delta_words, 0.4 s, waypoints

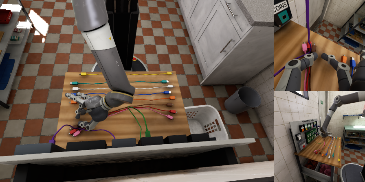R -185 735 228, -69 71 -17, -43 -21 88, 11, tips 0 -18 176, 30 125 157, 0 16 178, -30 125 157. Camera 1565, 10 88 47, 99 -11 0

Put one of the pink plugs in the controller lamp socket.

R left 17 up 1 near 13 tipaway 0 open 1t500499501i500500500m500500499r500499500
